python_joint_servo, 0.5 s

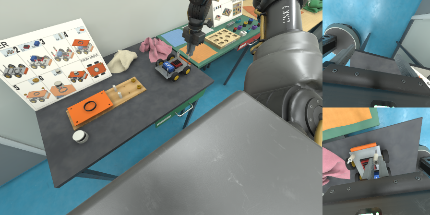R joints 120 53 -136 78 -73 21 20, 530 -545 897, 0 0 -100, -100 -2 0, 13. L joints 135 52 -132 116 -75 21 -118, 450 400 962, 0 0 -100, 100 9 0, 110. Torso joints 642. Base. Head -36 58. Camera 106 -41 1324, 43 -31 -84, -58 -81 0
right.servo_j([2.092, 0.923, -2.371, 1.366, -1.270, 0.373, 0.351])
right.gripper.move(0.013)
left.servo_j([2.353, 0.909, -2.309, 2.027, -1.301, 0.371, -2.059])
left.gripper.move(0.110)
torso.move(0.642)
base.move(0.000, 0.000, 0.000)
head.move(-0.624, 1.005)

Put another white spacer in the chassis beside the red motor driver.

right.servo_j([2.080, 0.925, -2.369, 1.367, -1.261, 0.367, 0.354])
right.gripper.move(0.000)
